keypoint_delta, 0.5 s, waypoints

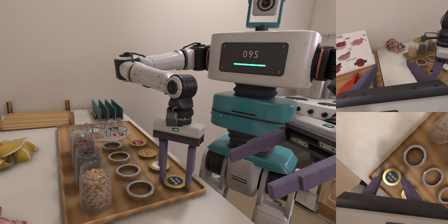R 39 323 539, 0 100 0, -91 0 41, 65. L 155 171 328, -92 35 -20, -21 0 98, 104. Base. Camera 348, 1 24 97, 100 -6 0

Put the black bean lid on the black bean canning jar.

R492451500488499500510499500 B500500500
